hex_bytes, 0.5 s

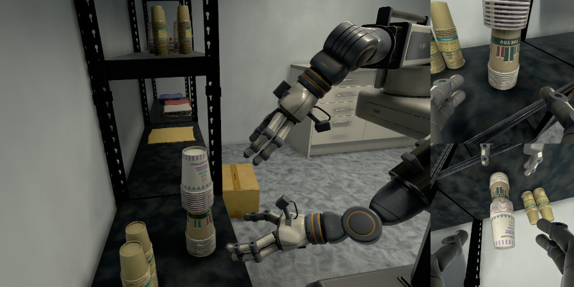R 77 198 493, -64 76 7, -14 -3 -99, 91, tips 0 -55 146, 12 54 147, -12 54 147. L 50 407 469, -87 34 35, 37 0 93, 102, tips 0 60 146, 12 -59 147, -12 -58 147. Camera 482, -1 36 93, 100 3 0

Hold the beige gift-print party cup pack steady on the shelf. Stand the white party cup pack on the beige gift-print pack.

done
